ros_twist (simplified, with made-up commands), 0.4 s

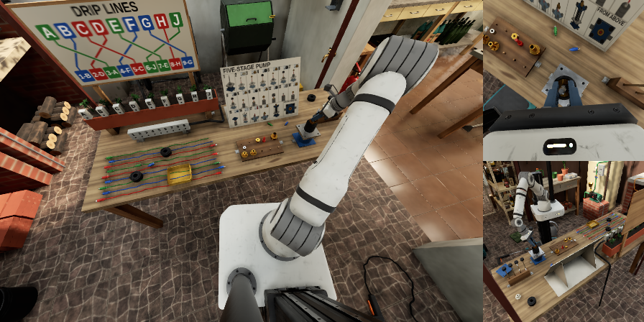R 609 -274 179, 29 36 -89, 77 -64 0, 17. Base. Camera -8 146 788, 52 -3 -85, -5 -100 0

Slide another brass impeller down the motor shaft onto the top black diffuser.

twist: {linear: {x: 0.001, y: 0.000, z: -0.021}, angular: {x: 0.00, y: 0.00, z: 0.00}}
gripper: {position: 0.014}
cmd_vel: {linear: {x: 0.000, y: 0.000}, angular: {z: 0.000}}
